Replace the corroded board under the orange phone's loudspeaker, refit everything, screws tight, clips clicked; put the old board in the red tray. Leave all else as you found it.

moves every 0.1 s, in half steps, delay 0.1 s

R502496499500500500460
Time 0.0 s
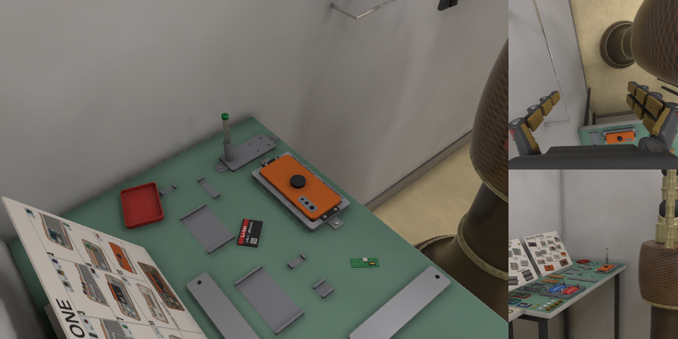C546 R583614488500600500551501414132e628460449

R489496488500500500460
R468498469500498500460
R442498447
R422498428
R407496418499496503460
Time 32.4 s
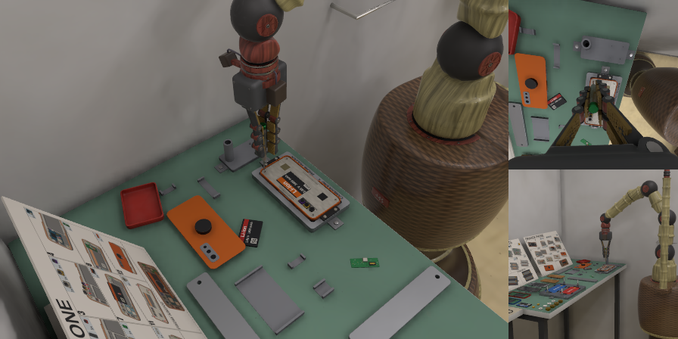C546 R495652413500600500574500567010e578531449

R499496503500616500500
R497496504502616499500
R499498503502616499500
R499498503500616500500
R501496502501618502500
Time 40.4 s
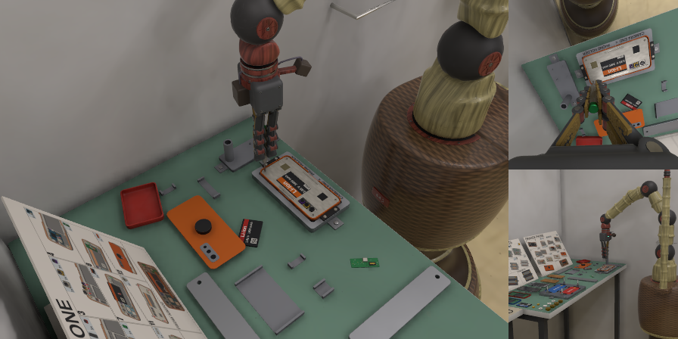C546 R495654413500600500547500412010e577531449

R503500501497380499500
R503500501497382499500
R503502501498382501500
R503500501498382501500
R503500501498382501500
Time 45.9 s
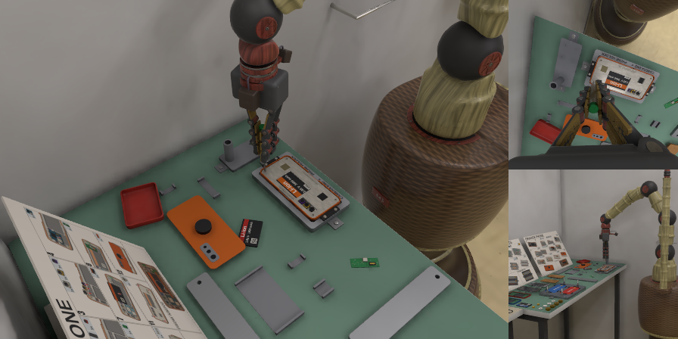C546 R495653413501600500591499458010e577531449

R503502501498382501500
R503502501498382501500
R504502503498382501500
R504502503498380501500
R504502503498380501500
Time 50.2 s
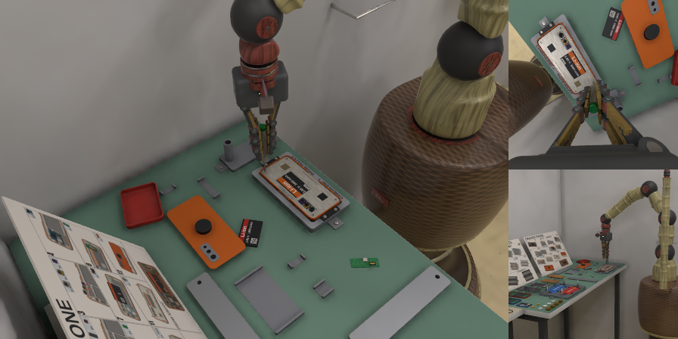C546 R495653414501600500403501476010e578531449

R501502502498382501500
R500502500500382500500
R500502500500382500500
R500502500499382498500
R500502500497382499500
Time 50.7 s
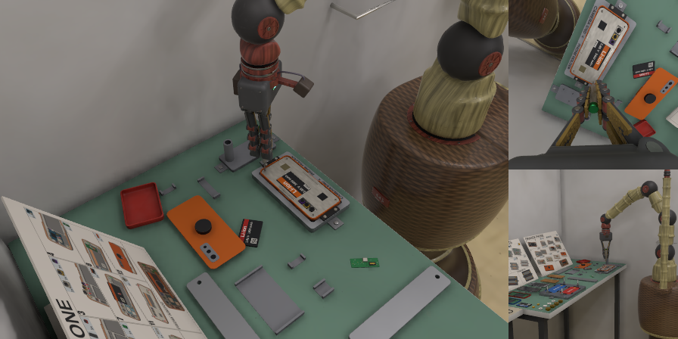C546 R495653413500600500474500404010e578531449

R501502502498382501500
R503502501498382501500
R502502499498380501500
R502502499500380500500
R503502501498382501500
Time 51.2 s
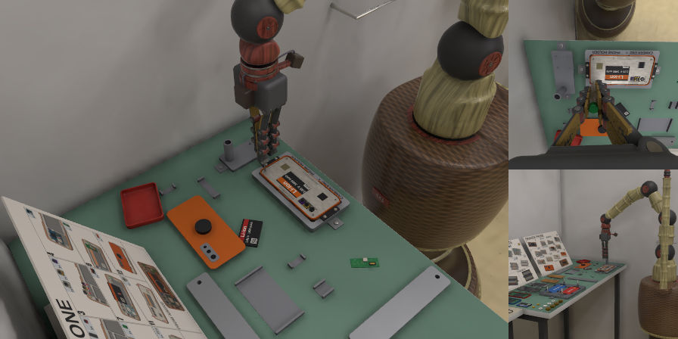C546 R495653413500600500573500432010e577531449

R503502501498382501500
R503502501498382501500
R503502501498380501500
R504502503497380499500
R504502503498382501500
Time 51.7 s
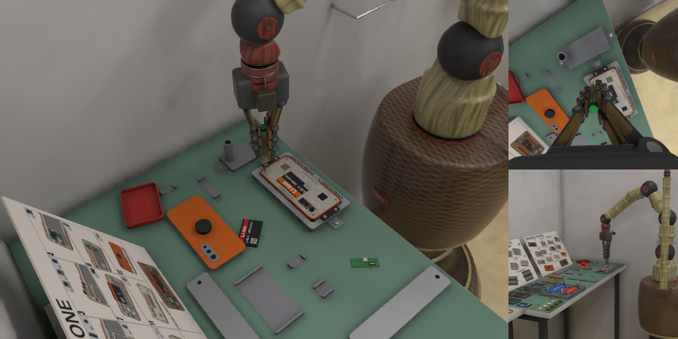C546 R495653413500600500595500532010e577531449

R504502503498382501500
R504502503498382501500
R502502504498382501500
R502502504498390501500
R502502504500428500500
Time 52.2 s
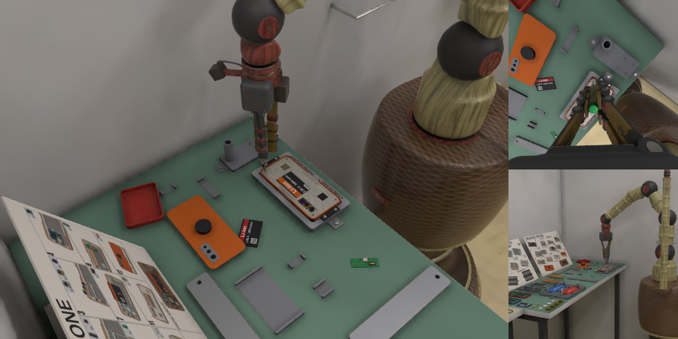C546 R496653413501600500516500599010e578531449

R501502502500472500500
hold
hold
R501494502
R501488502500506500500
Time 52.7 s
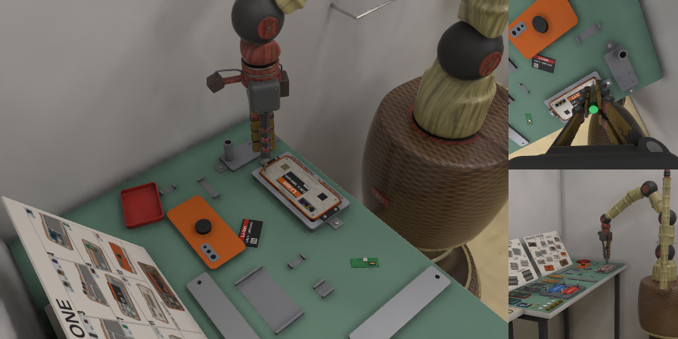C546 R496653413501600500485500599010e578531449

R500488500500546500500
R500492500500592500500
R501496502500612500500
R501496502501616502500
R500496500503616501500
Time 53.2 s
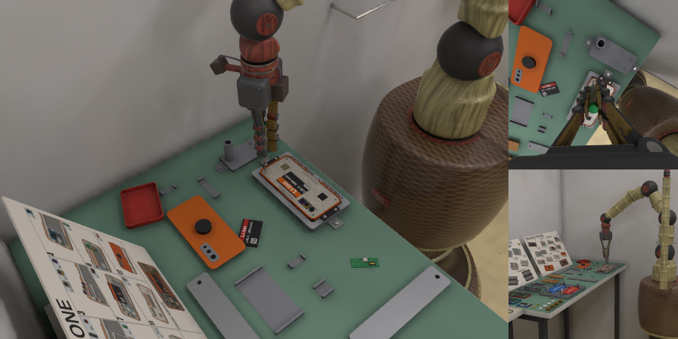C546 R495652413501600499549500587010e578531449

R500496500502616499500
R498498501500616500500
R499498503500618500500
R499496503502618499500
R499496503502616499500
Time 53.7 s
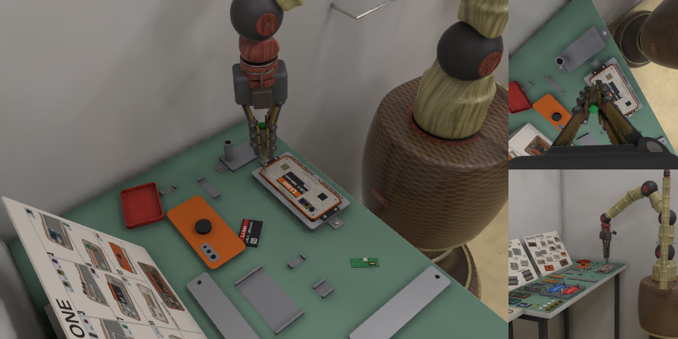C546 R495652413501600499600499497010e578531449

R499498503503616501500
R500498504501616502500
R502496504501616502500
R502496504500616500500
R501496502500616500500
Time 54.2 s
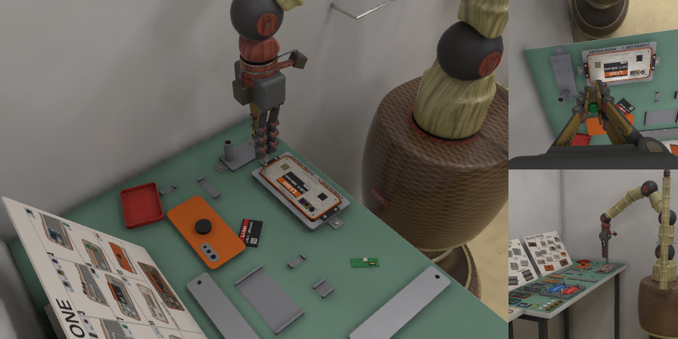C546 R495652413500600500545500411010e578531449

R499498503500618500500
R502498504502618499500
R505498504502616499500
R504496503501616502500
R504496503501616502500
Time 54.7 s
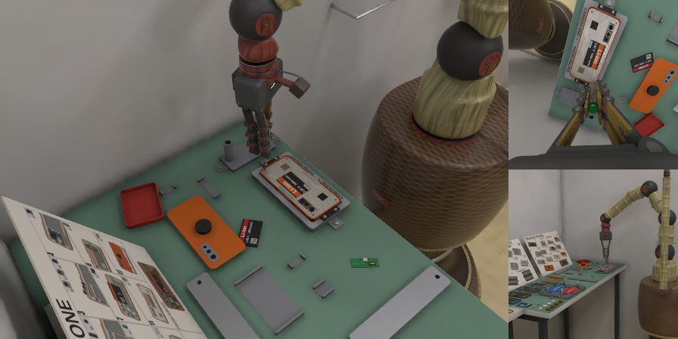C546 R495652413501600500442501419010e578531449

R504496503500616500500
R502498504500608500500
R501504502500568500500
R503510501500518500500
R503508501500458500500
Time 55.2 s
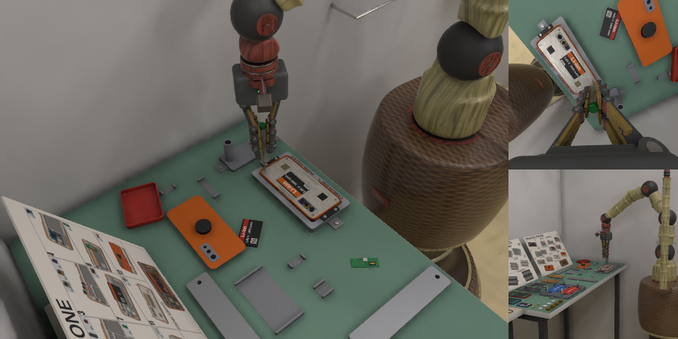C546 R495653414501600500401501488010e578531450

R501502502500412500500
R499502503498392501500
R499502503498388501500
R501502502498386501500
R500502500500386500500
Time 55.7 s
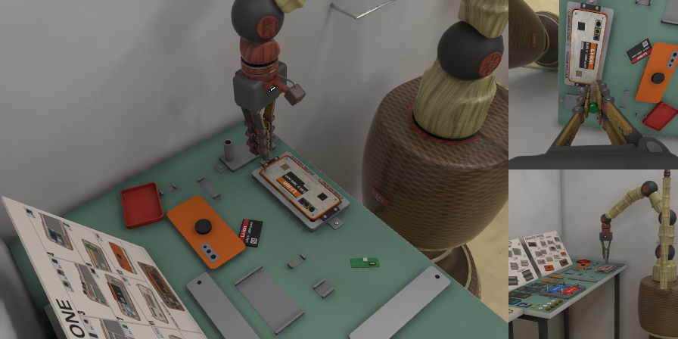C546 R495653414500600500441500419010e578531449

R500502500500386500500
R500502500500386500500
R501502502498386501500
R501502502498386501500
R503502501498386501500
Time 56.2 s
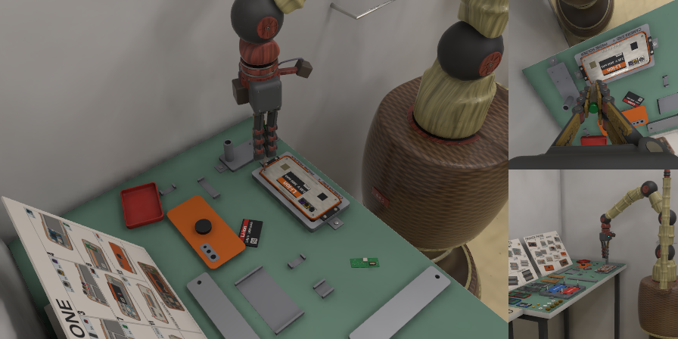C546 R495653413500600500540500408010e578531449

R502500499500394500500
R500500500500432500500
R501496502500474500500
R501486502
R501476502
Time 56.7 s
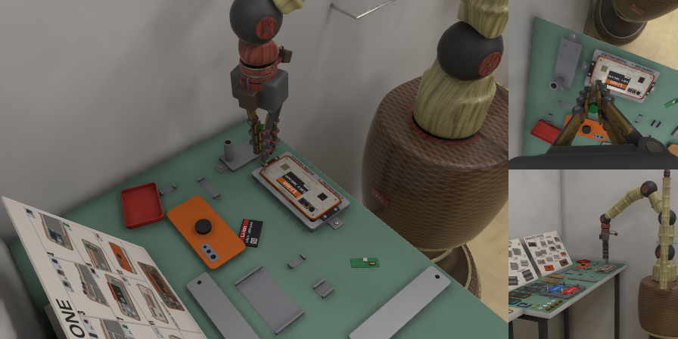C546 R495653413500600500585500448010e577532449

R501478502
hold
hold
hold
hold
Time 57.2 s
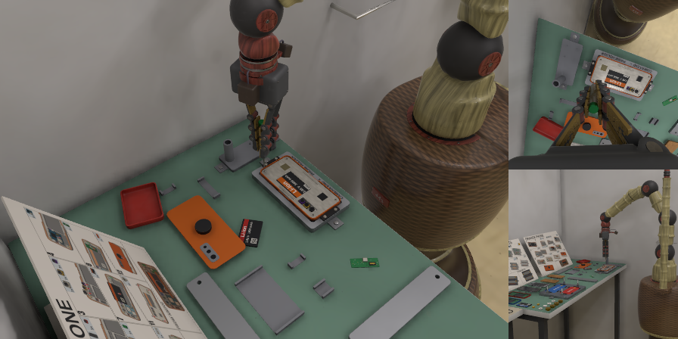C546 R495650413500600500585500448010e579531450

hold
R512496489500544500500
R523496474500588500500
R528496467500604500500
R531496468500606500500
R529496469500608500500
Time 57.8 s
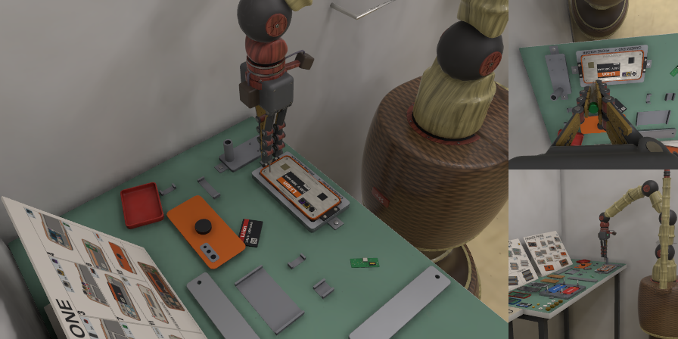C546 R498650408500600500549500413010e581530449

R529496469500608500500
R527498470500606500500
R527498470500606500500
R529496469500608500500
R529496469500608500500
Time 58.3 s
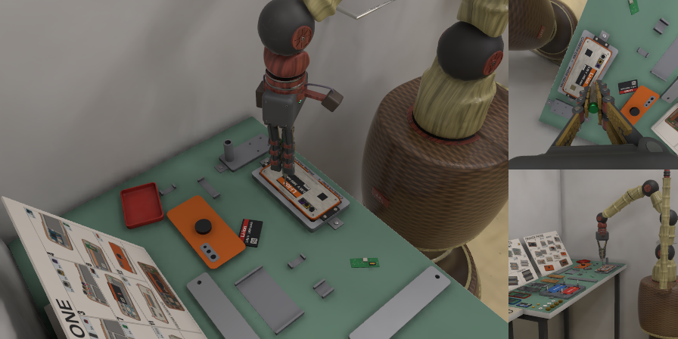C546 R506650399500600501454501411010e583530447

R527496470500608500500
R526498468500608500500
R526498468498606501500
R529496469498606501500
R529496469500608500500
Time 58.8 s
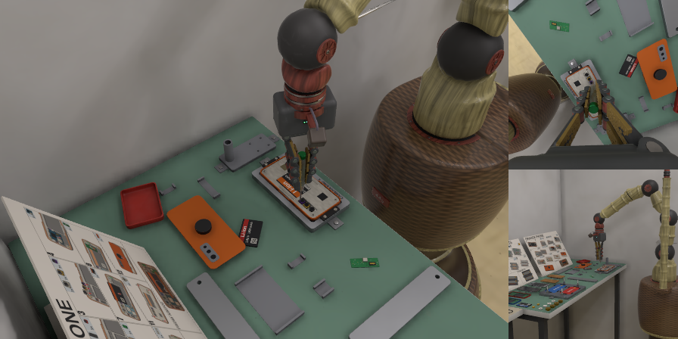C546 R513650390500600501400500490010e585530445

R526496473500600500500
R516498483500562500500
R505496497499524498500
hold
hold
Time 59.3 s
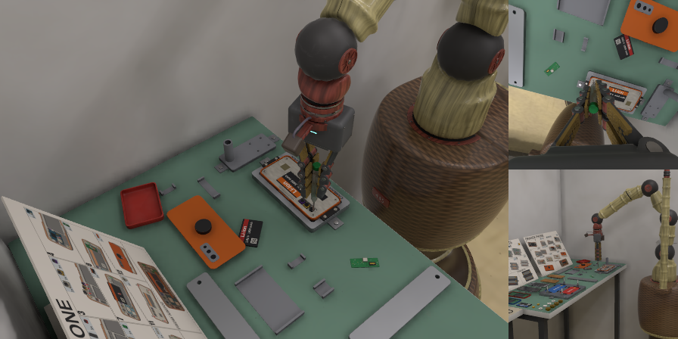C546 R518650384501600501417500555010e586530444

hold
hold
R501506502
R501514502
R502516504
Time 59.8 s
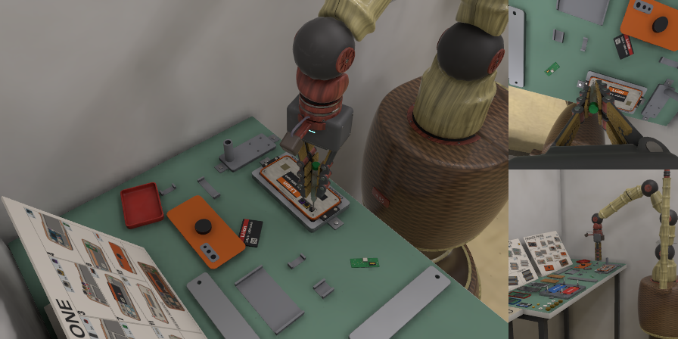C546 R518651384501600501417501555010e586530443

R502514504498492501500
R503508505498450501500
R501502506498406501500
R500502504500386500500
R499502503500382500500
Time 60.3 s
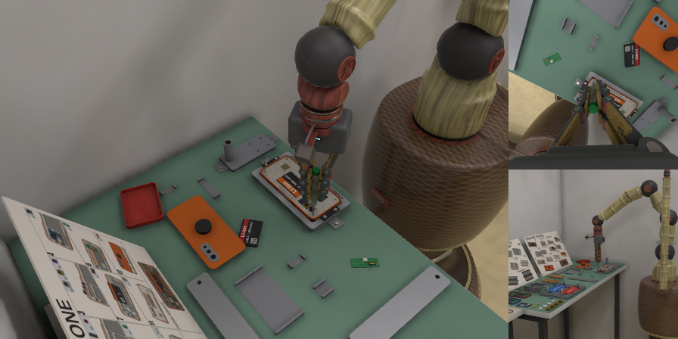C546 R518654384500600500403500523010e585531443

R500502504499380498500
R500502504499378498500
R500502504500378500500
R499502503500380500500
R499502503500380500500
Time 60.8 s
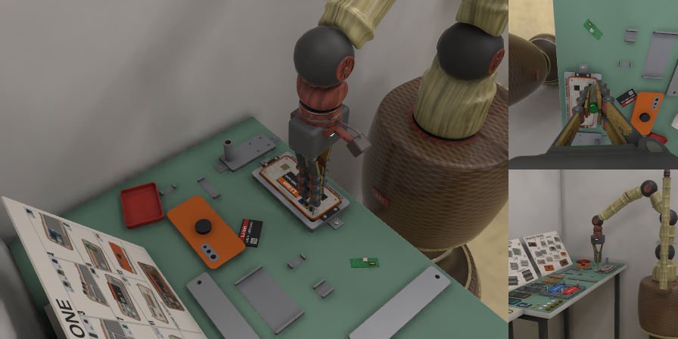C546 R518654384500600500436500424010e585531443

R502502504500380500500
R499502503500380500500
R497502504500380500500
R499502503499380498500
R501502502498378501500
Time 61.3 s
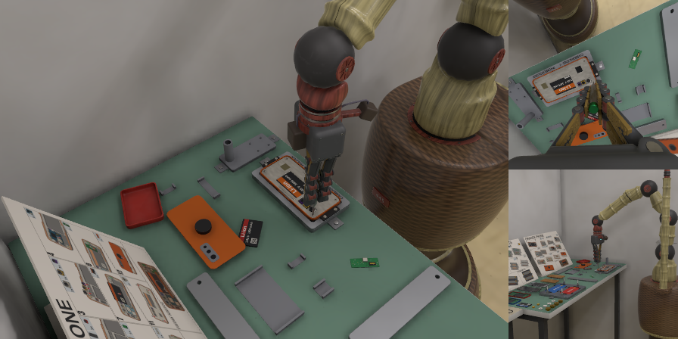C546 R517654384500600500539500408010e585531443

R503502501499378503500
R503502501499380503500
R501502502500380500500
R501502502499380498500
R502502504497380499500
